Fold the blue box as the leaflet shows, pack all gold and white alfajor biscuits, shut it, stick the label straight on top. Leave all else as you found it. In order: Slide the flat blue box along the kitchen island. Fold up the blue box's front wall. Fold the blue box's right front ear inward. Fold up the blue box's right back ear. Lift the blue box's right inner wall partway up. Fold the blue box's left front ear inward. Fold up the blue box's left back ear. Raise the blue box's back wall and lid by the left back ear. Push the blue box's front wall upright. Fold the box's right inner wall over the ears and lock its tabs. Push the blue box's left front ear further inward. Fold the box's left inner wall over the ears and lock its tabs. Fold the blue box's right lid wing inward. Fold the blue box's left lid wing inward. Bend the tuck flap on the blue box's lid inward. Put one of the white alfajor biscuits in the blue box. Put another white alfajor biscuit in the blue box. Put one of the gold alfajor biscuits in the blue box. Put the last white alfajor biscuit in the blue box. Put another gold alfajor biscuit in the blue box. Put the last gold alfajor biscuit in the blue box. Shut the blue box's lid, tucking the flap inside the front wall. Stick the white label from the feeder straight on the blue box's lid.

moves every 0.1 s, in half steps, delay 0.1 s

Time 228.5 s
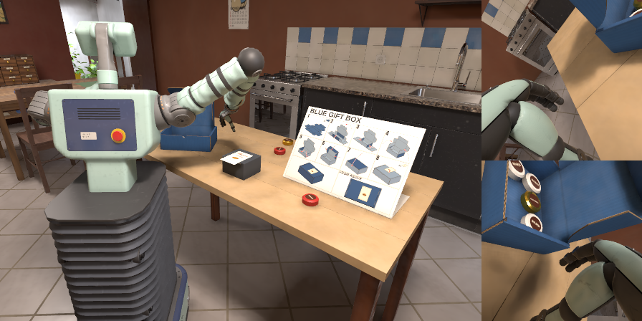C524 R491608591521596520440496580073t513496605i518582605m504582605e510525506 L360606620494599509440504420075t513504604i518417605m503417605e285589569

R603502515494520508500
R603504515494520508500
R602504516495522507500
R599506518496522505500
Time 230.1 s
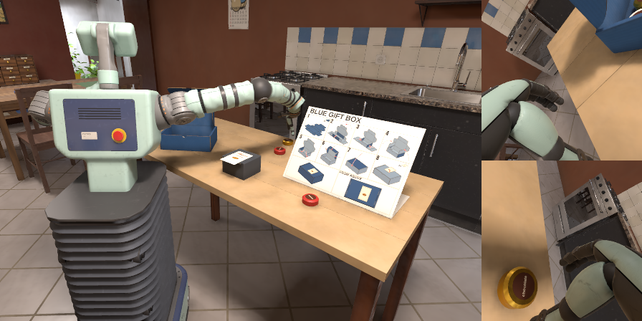C524 R567618609517598504497496600073t513496605i518582605m504582605e519552530 L360606620494599509440504420075t513504604i518417605m503417605e285589569

R486520498t500505500i500496500m499495500
R477546497
R484560497i500496500m500495500
R493562497t500504500i500496500m500495500
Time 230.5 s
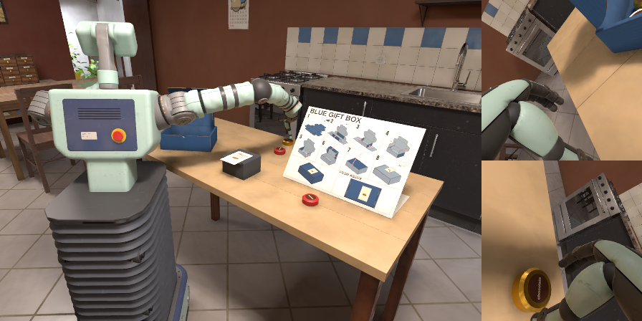C524 R565625609517598504497496600065t513501605i518578606m503578605e520553530 L360606620494599509440504420075t513504604i518417605m503417605e285589569

R497538497t500505500i500496500m500495500
R499510497i500496500m500495500
Rt500504500i500496500m500495500
Rt500504500i500496500m500495500
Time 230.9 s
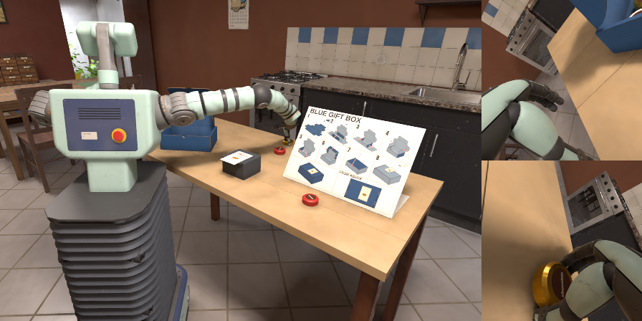C524 R564633609517598504497497600055t513505605i518574605m503572605e520557531 L360606620494599509440504420075t513504604i518417605m503417605e285589569

Rt500504500i500496500m500495500
Rt500499500i500496500m500501500
Rt500504500i500498500m500499500
Rt500511500i500495500m500497500
Rt500518498i500491499m500494499
